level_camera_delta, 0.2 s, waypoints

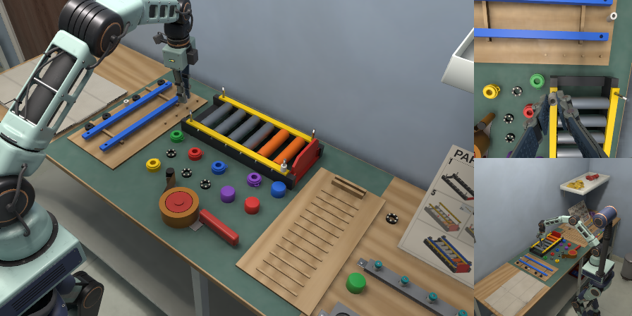R -149 764 1054, 1 100 3, 36 -3 93, 16. Base. Camera 924, 2 70 71, 100 -2 0

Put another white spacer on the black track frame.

R516510493501500499484 B500500500
